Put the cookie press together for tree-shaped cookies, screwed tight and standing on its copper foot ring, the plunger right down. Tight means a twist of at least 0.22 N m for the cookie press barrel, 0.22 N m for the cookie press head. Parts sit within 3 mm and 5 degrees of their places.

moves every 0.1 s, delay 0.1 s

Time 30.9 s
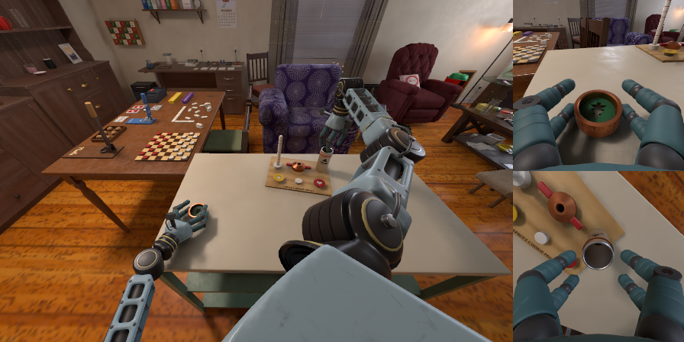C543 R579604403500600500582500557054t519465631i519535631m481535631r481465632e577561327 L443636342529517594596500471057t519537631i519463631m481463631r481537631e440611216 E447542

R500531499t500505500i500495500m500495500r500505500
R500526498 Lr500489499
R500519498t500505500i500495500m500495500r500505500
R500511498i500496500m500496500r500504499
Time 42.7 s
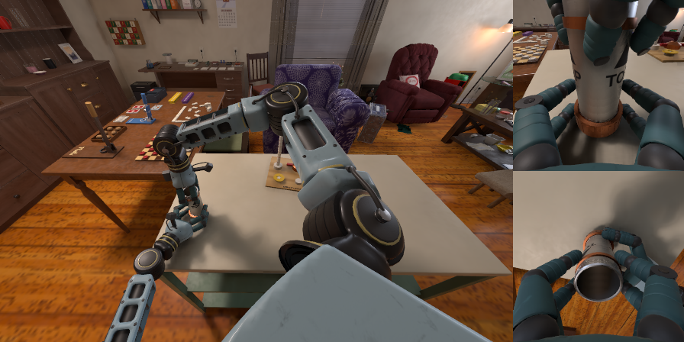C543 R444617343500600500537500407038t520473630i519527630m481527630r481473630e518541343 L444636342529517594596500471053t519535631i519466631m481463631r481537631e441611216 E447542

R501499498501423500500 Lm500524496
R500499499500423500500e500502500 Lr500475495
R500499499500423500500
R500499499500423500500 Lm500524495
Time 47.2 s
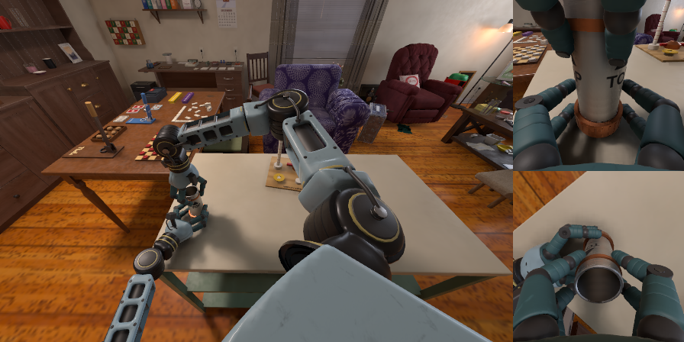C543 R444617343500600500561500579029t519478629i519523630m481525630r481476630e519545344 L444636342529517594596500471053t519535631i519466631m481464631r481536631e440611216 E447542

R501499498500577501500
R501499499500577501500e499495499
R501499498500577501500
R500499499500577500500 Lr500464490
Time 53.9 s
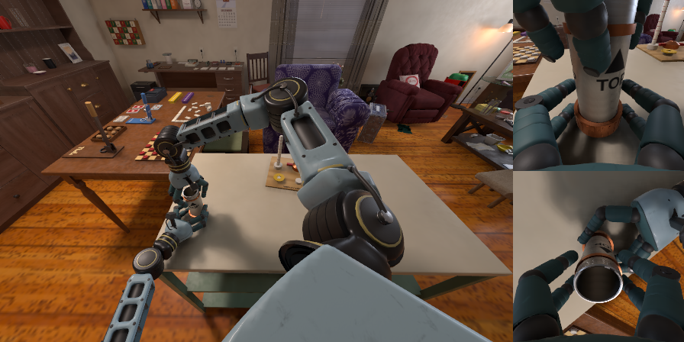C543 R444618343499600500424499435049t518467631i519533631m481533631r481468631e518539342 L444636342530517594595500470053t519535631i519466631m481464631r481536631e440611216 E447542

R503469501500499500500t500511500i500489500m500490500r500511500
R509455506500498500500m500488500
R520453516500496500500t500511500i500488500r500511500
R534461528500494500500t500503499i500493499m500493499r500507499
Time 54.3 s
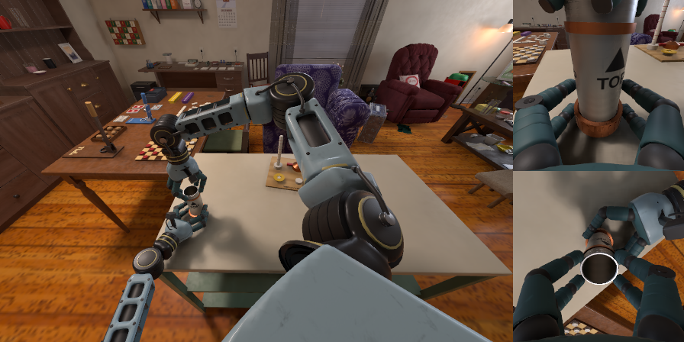C543 R446608344499600500425499434034t519476631i519526631m481526631r481475631e520537342 L444635343530517594595500470053t519535631i519466631m481464631r481536631e440611216 E447542

R546474539500491500500t500508498i500487497m500487497r500513497
R553482545501490499500t500508497i500487496m500487496r500513496
R556486548501489499500t500501500i500497500m500498500r500503500
R557487548501489499500t500496502i500506502m500505502r500494502
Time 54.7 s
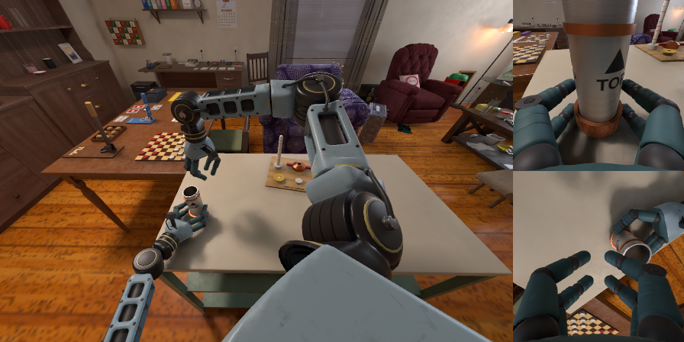C543 R459599356498600500431499428013t519484629i519513628m481514628r481487628e533537343 L444636342530517594595500470053t519535631i519466631m481464631r481536631e440611216 E447542

R558488549501489499500
R558488549500489499500m500505502
R558488549500489499500
R558488549501489499500
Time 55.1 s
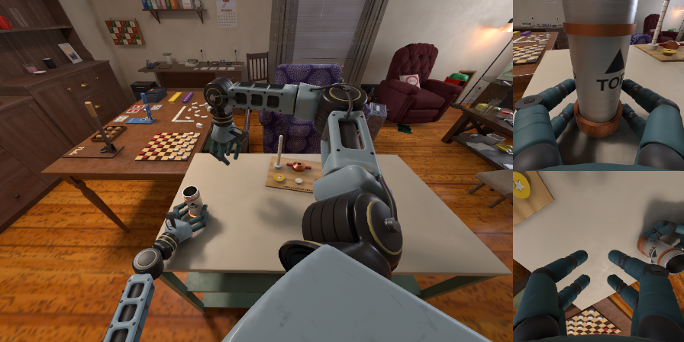C543 R476595372498600499440499420025t519479631i519520631m481520631r481480631e547541342 L444636342530517594595500470053t519535631i519466631m481464631r481536631e440611216 E447542

R558488549501489499500
R558488549501489498500
R558488549501489498500
R558487549501489499500
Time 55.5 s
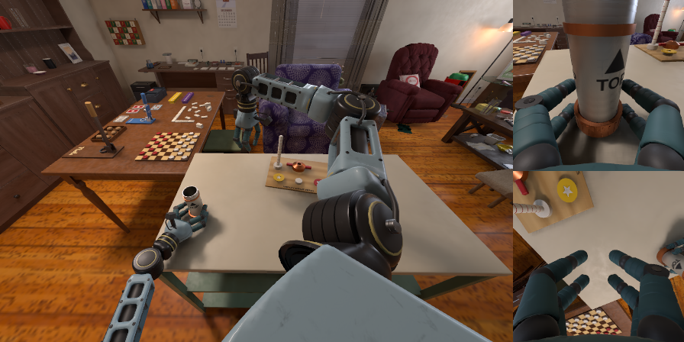C543 R494591387499600499450499413026t519479631i519521631m481521631r481480631e554545341 L444636342530517594595500470053t519535631i519466631m481464631r481536631e440611216 E447542

R557487548501489499500
R556488547501489499500
R551489543501490499500
R542491535502492499500
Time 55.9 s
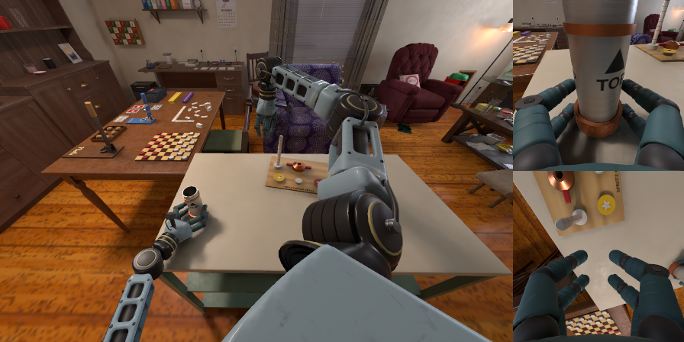C543 R512588403499600499461499408026t519479631i519521631m481521631r481480631e555546340 L444636342530517594595500470053t519535631i519466631m481464631r481536631e440611216 E447542

R530493524
R518495513502497499500
hold
hold
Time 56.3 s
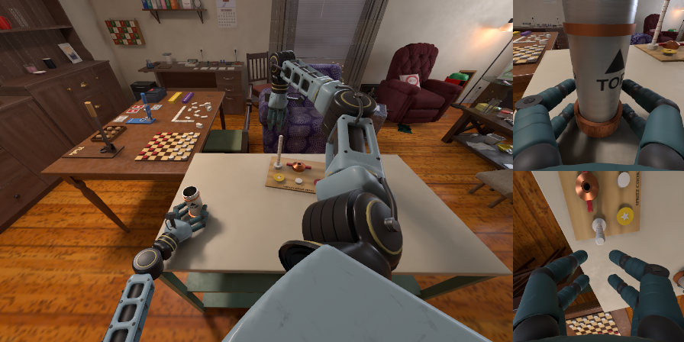C543 R521586411499600500466500406026t519479631i519521631m481521631r481480631e552544341 L444636342530517594595500470053t519535631i519466631m481464631r481536631e440611216 E447542

hold
R501499499500500499500
hold
hold
R500499498
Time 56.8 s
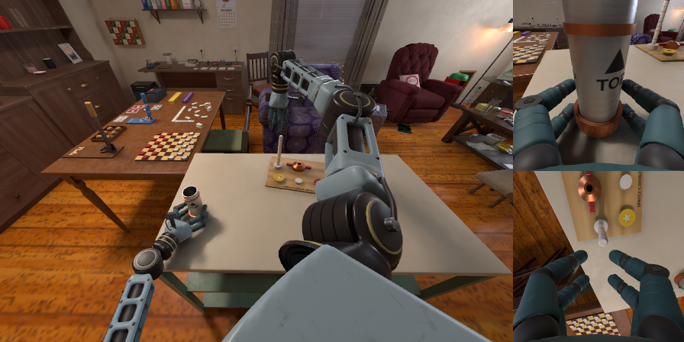C543 R521586411500600500467500406026t519479631i519521631m481521631r481480631e551544342 L444636342530517594595500470053t519535631i519466631m481464631r481536631e440611216 E447542

R500503496
R500510492
R501518491
R501525492e511507497
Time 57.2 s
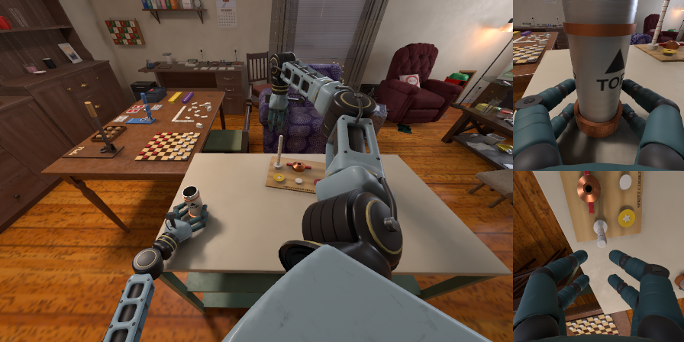C543 R521587410500600500467500406026t519479631i519521631m481521631r481480631e552545341 L444636342530517594595500470053t519535631i519466631m481464631r481536631e440611216 E447542

R501529495
R500530497
R500529497t500502500i500498500m500498500r500502500
R501524498t500505498i500493498m500492498r500507498
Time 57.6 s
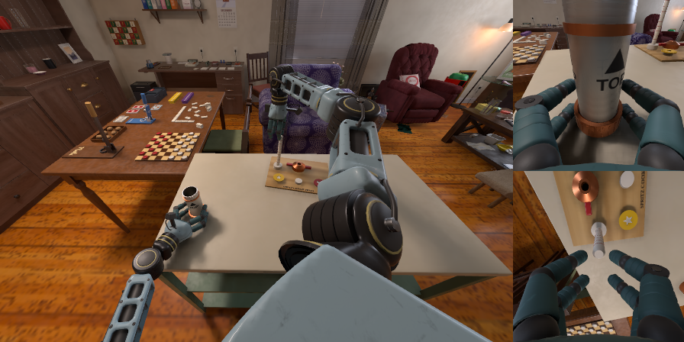C543 R521597409500600500467500406026t519479631i519521631m481521631r481480631e555547341 L444636342530517594595500470053t519535631i519466631m481464631r481536631e440611216 E447542

R501517498t500502500i500498500m500498500r500502500
Rt500505499i500493498m500492498r500507498
Rt500500501i500499500m500499500r500501500
Rt500504499i500493498m500493498r500507498
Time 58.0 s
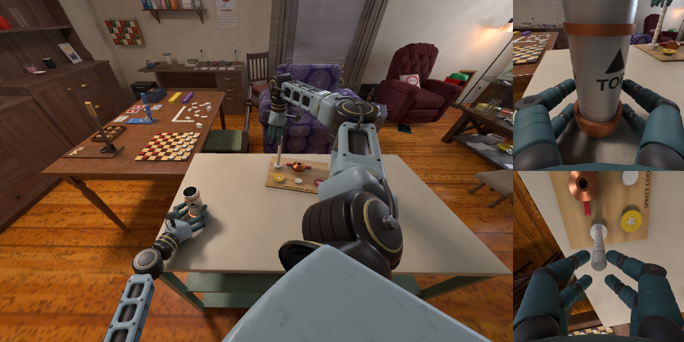C543 R521602409500600500467500406016t519483630i519516630m481515630r481485630e556549340 L444636342530517594595500470053t519535631i519466631m481464631r481536631e440611216 E447542

Rt500503500i500498501m500498501r500502501
Rt500504500
Rt500501500i500500501m500501501r500499501
Rt500503499i500493497m500495498r500505498
Rt500507497i500486494m500488495r500511495
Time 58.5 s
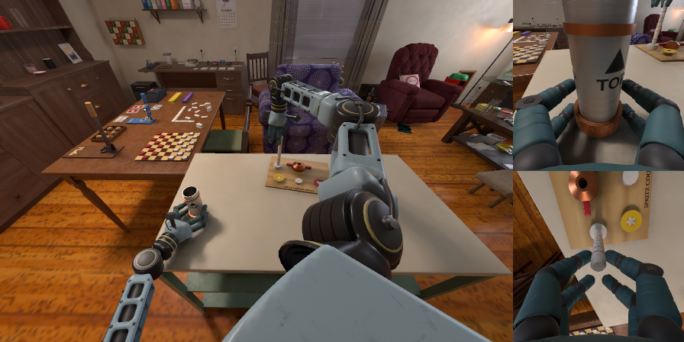C543 R521602409500600500467500406013t519486631i519515631m481512631r481487630e556549341 L444636342530517594595500470053t519535631i519466631m481464631r481536631e440611216 E447542

Rt500508496i500485493m500487494r500512494
Rt500510496i500485494m500489495r500511495
Rr500508497
hold
